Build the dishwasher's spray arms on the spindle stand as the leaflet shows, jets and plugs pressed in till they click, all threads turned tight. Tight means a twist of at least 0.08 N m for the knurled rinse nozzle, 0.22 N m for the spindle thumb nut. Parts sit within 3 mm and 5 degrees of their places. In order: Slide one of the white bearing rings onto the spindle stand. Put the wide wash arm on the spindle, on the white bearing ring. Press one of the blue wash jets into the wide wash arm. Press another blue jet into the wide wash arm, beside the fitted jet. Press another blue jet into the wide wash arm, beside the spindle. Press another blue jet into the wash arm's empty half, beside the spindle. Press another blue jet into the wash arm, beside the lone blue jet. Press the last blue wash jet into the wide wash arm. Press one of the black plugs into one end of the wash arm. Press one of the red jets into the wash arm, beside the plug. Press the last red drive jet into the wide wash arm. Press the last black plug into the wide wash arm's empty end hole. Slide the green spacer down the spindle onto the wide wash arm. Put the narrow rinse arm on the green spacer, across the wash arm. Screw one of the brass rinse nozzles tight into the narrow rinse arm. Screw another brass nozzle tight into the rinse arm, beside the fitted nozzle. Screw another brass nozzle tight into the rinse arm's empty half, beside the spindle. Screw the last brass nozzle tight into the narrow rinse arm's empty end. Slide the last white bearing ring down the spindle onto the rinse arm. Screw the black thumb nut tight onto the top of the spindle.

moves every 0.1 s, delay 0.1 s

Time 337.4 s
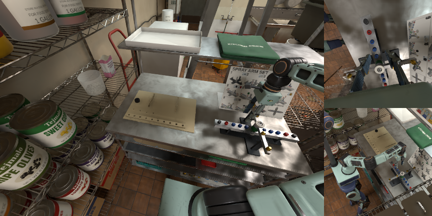C548 R615625355500600500524500597053e614538269

R452509522e491499527
R453508521e490500528
R453508521e489501529
R452509521e488503530
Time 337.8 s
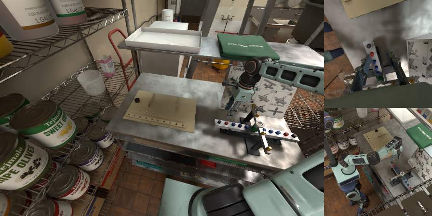C548 R594629364500600500524500597053e609538281

R451509522e485504532
R452508522e483505532
R452508521e482506532
R453509521e481507532
